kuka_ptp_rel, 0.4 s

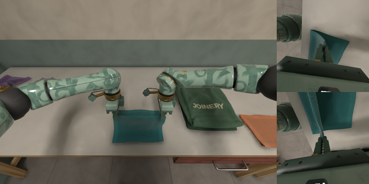R joints 93 25 -110 89 -109 87 -52, 454 -116 921, -16 0 -99, 99 -1 -16, 4. L joints 78 26 -88 88 117 -106 7, 459 109 921, -16 0 -99, 99 1 -16, 6. Torso joints 372. Base. Head 0 45. Camera 136 0 1412, 71 0 -71, 0 -100 0

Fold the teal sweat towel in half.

R: PTP_REL {A1 -5.64, A2 -7.38, A3 -0.45, A4 -19.94, A5 2.82, A6 -1.56, A7 -11.55}
R: GRIP(1.7)
L: PTP_REL {A1 -4.14, A2 -7.94, A3 2.48, A4 -21.04, A5 -4.30, A6 2.72, A7 -14.50}
L: GRIP(7.3)
